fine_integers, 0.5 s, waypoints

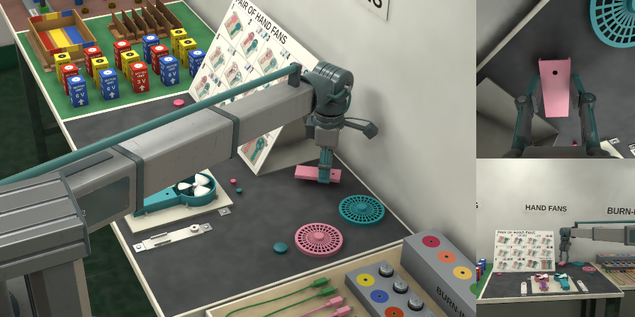R 388 -802 37, 0 0 -100, -82 58 0, 37. Camera -844 -40 1084, 75 -33 -58, -41 -91 -1
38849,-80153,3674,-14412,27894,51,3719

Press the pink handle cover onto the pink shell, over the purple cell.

45366,-65046,6645,-17768,25926,-18,2535
